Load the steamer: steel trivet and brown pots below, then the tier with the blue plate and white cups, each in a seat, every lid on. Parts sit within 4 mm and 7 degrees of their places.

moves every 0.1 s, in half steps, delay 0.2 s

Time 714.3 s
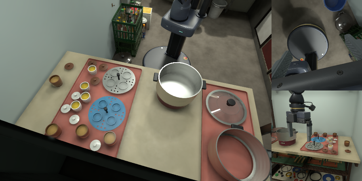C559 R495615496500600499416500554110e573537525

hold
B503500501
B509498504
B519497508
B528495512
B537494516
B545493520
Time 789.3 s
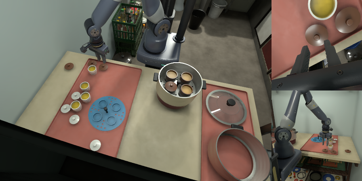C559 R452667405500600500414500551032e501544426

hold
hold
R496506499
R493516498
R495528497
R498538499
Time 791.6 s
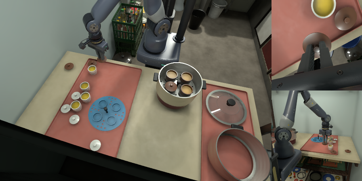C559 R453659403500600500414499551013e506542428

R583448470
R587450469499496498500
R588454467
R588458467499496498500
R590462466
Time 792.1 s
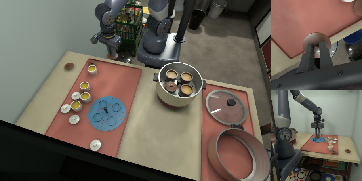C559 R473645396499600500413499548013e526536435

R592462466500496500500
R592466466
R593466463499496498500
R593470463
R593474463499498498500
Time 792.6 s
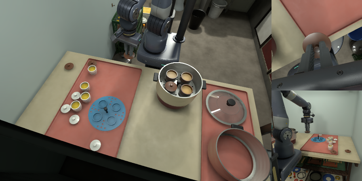C559 R498635387499600501411499546013e540535446

R593478463499496498500
R595480461499496498500
R597486460499496498500
R595494461
R595504461499498498500
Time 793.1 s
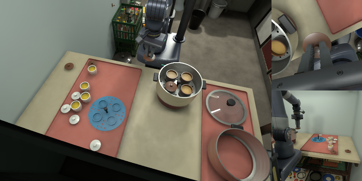C559 R524628377499600501410499543013e540536453

R593516461499496498500
R584536466499496498500
R569552472499496498500
R543558482
R522554490
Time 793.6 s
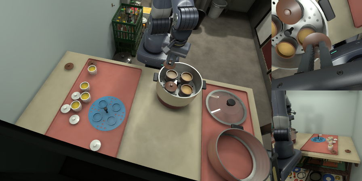C559 R548633368499600501408499540013e537535443

R507534496
R500512500
hold
hold
R500504500
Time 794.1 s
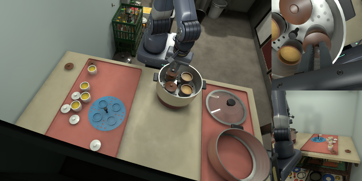C559 R553642366500600501408500539013e539535434

R500508500501500498500
R498514501
R498516501499500498500
R498514501
R498508501500500500511
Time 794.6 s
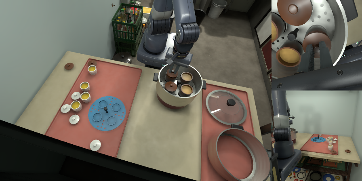C559 R553645366501600501408501539013e539536432

hold
hold
hold
hold
hold
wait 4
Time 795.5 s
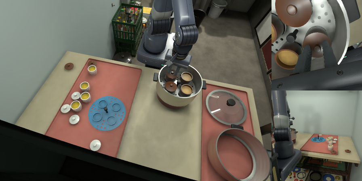C559 R553646366501600501408501539024e539536431

R491480505
R481462507
R457460518
R433472527
R414486535
R403496538
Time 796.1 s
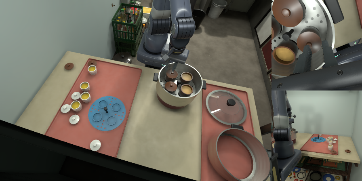C559 R546639368502600501408501539024e538535437

R399504539
R399510539501500502507
R399514541
R399516539
R399520539
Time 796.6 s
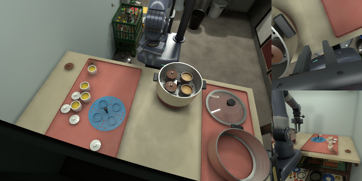C559 R520640378502600501408501539030e538535446

R399522539
R401522539
R402524536
R400526537
R401526539
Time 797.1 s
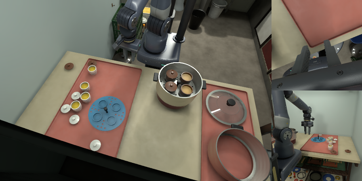C559 R493645389501600501408501539031e536535441

R401528539499500502500
R402530536
R402530536
R400532537
R403534538
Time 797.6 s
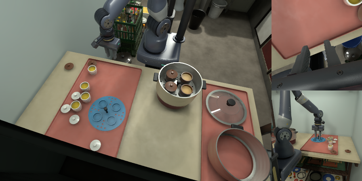C559 R467652399501600500408501539031e522537432

R403536538
R406538535
R410540534
R430538526
R453534517
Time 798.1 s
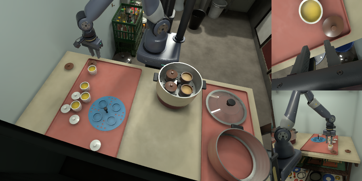C559 R441662409501600500408501539031e500544429

R476520509
hold
hold
hold
hold
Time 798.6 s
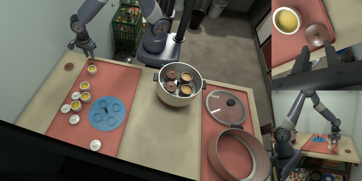C559 R432668412500600500408500539031e490549429

hold
R504498499
hold
hold
hold
R497508497
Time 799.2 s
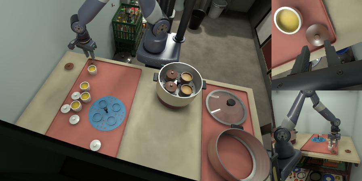C559 R432667412500600500408500539031e490549429

R492516494
R495528495
R499538498
R500544500
R501542502500500500468
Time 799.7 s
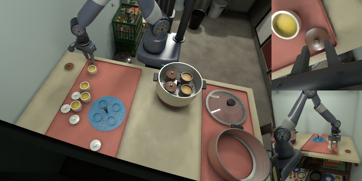C559 R431672411500600500408500539031e487551428

R502528501
R502512499
hold
R500500500
hold
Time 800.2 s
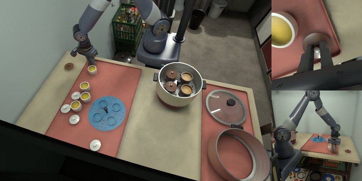C559 R431680411500600500408500539014e482555426

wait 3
R502472501
R502440501
R502414501
R506400498
R522402490
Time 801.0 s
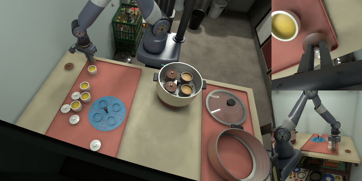C559 R431671411500600500408500539014e486552427

R544412479
R566430469500498500500
R582442460
R591454455
R595462454499498498500
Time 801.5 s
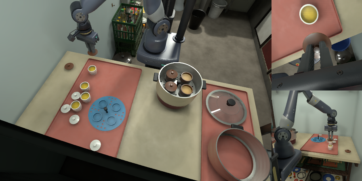C559 R440650407499600500408499539014e505542431

R595468454
R597472452
R598478451
R598482449500498500500
R598484449
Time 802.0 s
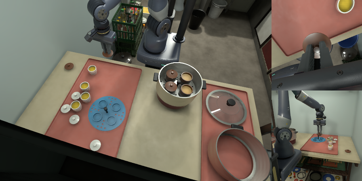C559 R468639393500600500407500538014e525536434

R600484449
R598488451499498498500
R596490450
R600492449
R600494449
